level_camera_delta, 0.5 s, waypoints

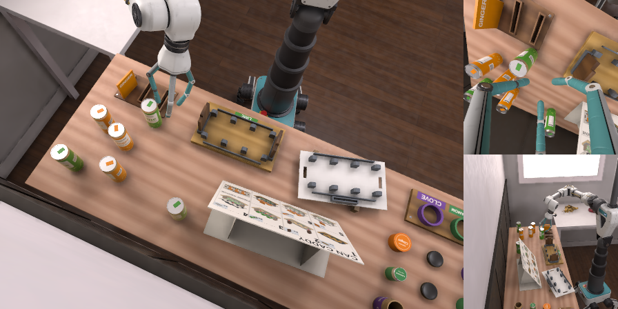R -127 826 448, -18 94 -29, 88 2 -47, 54, tips 0 -33 200, 29 16 199, -29 17 199. Base. Camera 991, 7 94 34, 100 -7 0

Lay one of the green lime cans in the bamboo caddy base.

R454498509499516497499t500501500i499501500m501500500 B500500500
